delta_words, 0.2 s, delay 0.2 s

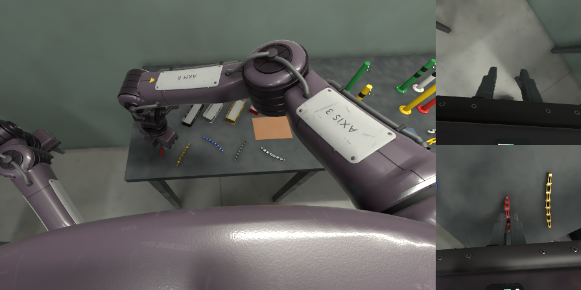R -185 608 319, -6 100 5, 87 7 -49, 6. L -523 578 263, -21 95 23, 63 -5 78, 36. Camera 1425, 0 89 47, 100 0 0

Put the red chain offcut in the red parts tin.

R right 43 up 59 away 26 tipright 1 close 6 L right 1 near 1
